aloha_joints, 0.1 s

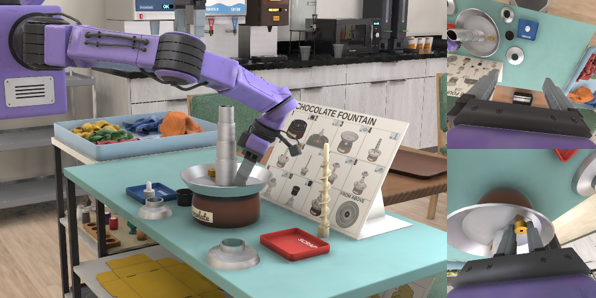R joints 86 54 70 75 -34 -97 -93, 496 -327 120, -32 29 -90, -69 -73 1, 25. L joints 144 -10 35 60 19 -102 67, 534 -10 462, 0 0 -100, 0 100 0, 94. Torso joints 823. Base. Camera -310 -1543 537, 51 83 -23, 85 -53 0
[2.511, -0.182, 0.603, 1.041, 0.339, -1.787, 1.169, 1.00, 1.500, 0.946, 1.230, 1.300, -0.596, -1.689, -1.632, 0.27, 0.823, 0.000, 0.000, 0.000]

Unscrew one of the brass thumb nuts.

[2.507, -0.184, 0.603, 1.033, 0.342, -1.792, 1.171, 1.00, 1.488, 0.870, 1.244, 1.239, -0.613, -1.806, -1.845, 0.38, 0.823, 0.000, 0.000, 0.000]
